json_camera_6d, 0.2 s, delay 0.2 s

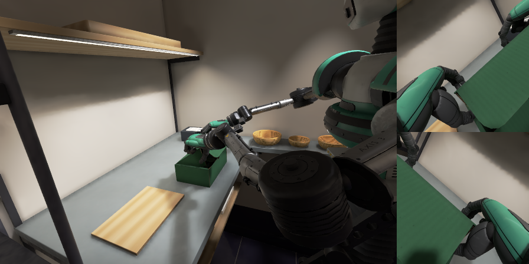R 55 46 936, -39 89 26, -92 -39 -3, 48, tips 15 15 124, 24 78 125, 6 78 125, -10 41 66, -22 39 60. L -11 94 743, -21 76 61, 67 57 -48, 51, tips 15 -14 124, 24 -80 125, 7 -80 125, -10 -40 66, -21 -39 60. Base. Camera 441, -8 -95 -30
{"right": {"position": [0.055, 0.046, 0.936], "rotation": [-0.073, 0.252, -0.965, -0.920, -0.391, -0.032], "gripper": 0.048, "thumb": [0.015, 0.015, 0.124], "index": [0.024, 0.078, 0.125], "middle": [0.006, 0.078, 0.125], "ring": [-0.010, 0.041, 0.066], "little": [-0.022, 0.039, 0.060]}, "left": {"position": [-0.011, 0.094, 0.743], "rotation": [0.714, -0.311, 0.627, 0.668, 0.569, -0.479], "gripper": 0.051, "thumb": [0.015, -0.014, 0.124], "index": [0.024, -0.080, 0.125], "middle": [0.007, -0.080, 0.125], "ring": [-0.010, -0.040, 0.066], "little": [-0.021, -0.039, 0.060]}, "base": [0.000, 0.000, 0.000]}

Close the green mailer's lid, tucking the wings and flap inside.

{"right": {"position": [0.054, 0.048, 0.937], "rotation": [-0.076, 0.253, -0.965, -0.922, -0.386, -0.029], "gripper": 0.044, "thumb": [0.016, 0.018, 0.124], "index": [0.024, 0.075, 0.125], "middle": [0.006, 0.078, 0.125], "ring": [-0.010, 0.041, 0.066], "little": [-0.021, 0.039, 0.060]}, "left": {"position": [0.005, 0.060, 0.710], "rotation": [0.700, -0.346, 0.625, 0.702, 0.495, -0.512], "gripper": 0.067, "thumb": [0.015, -0.006, 0.124], "index": [0.023, -0.088, 0.125], "middle": [0.007, -0.087, 0.125], "ring": [-0.010, -0.040, 0.065], "little": [-0.021, -0.039, 0.060]}, "base": [0.000, 0.000, 0.000]}
